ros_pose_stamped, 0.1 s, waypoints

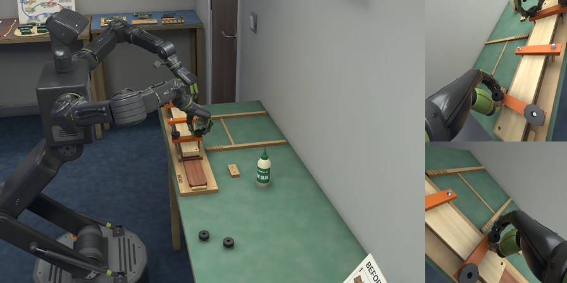R 492 -163 103, 0 0 -100, 97 25 0, 25, tips 17 27 124, 24 67 125, 6 67 125, -10 42 56, -22 41 51. L 495 158 103, 0 1 -100, -76 65 0, 25, tips 15 -27 124, 24 -67 125, 6 -66 126, -10 -42 56, -22 -42 51. Base. Camera 235 -1685 916, 17 86 -48, 98 -20 0
right_pose: {position: {x: 0.4917, y: -0.1630, z: 0.1030}, orientation: {x: 0.613, y: 0.790, z: -0.003, w: 0.000}}
right_gripper: {position: 0.0249}
right_thumb: {thumb_x: 0.0170, thumb_y: 0.0270, thumb_z: 0.1242}
right_index: {index_x: 0.0237, index_y: 0.0673, index_z: 0.1253}
right_middle: {middle_x: 0.0060, middle_y: 0.0666, middle_z: 0.1248}
right_ring: {ring_x: -0.0099, ring_y: 0.0422, ring_z: 0.0562}
right_little: {little_x: -0.0217, little_y: 0.0415, little_z: 0.0507}
left_pose: {position: {x: 0.4946, y: 0.1582, z: 0.1030}, orientation: {x: -0.419, y: 0.908, z: 0.003, w: 0.003}}
left_gripper: {position: 0.0246}
left_thumb: {thumb_x: 0.0146, thumb_y: -0.0271, thumb_z: 0.1243}
left_index: {index_x: 0.0236, index_y: -0.0670, index_z: 0.1251}
left_middle: {middle_x: 0.0056, middle_y: -0.0663, middle_z: 0.1256}
left_ring: {ring_x: -0.0104, ring_y: -0.0421, ring_z: 0.0561}
left_little: {little_x: -0.0217, little_y: -0.0417, little_z: 0.0513}
base: {forward: 0.0000, left: 0.0000, turn_left: 0.000}

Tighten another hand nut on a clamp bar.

right_pose: {position: {x: 0.4921, y: -0.1637, z: 0.1031}, orientation: {x: 0.787, y: 0.617, z: -0.002, w: 0.002}}
right_gripper: {position: 0.0104}
right_thumb: {thumb_x: 0.0173, thumb_y: 0.0383, thumb_z: 0.1215}
right_index: {index_x: 0.0226, index_y: 0.0601, index_z: 0.1239}
right_middle: {middle_x: 0.0063, middle_y: 0.0614, middle_z: 0.1227}
right_ring: {ring_x: -0.0099, ring_y: 0.0428, ring_z: 0.0556}
right_little: {little_x: -0.0207, little_y: 0.0402, little_z: 0.0518}
left_pose: {position: {x: 0.4942, y: 0.1592, z: 0.1026}, orientation: {x: -0.185, y: 0.983, z: 0.002, w: -0.001}}
left_gripper: {position: 0.0105}
left_thumb: {thumb_x: 0.0148, thumb_y: -0.0397, thumb_z: 0.1209}
left_index: {index_x: 0.0226, index_y: -0.0595, index_z: 0.1232}
left_middle: {middle_x: 0.0060, middle_y: -0.0597, middle_z: 0.1232}
left_ring: {ring_x: -0.0097, ring_y: -0.0415, ring_z: 0.0573}
left_little: {little_x: -0.0212, little_y: -0.0416, little_z: 0.0513}
base: {forward: 0.0000, left: 0.0008, turn_left: -0.001}
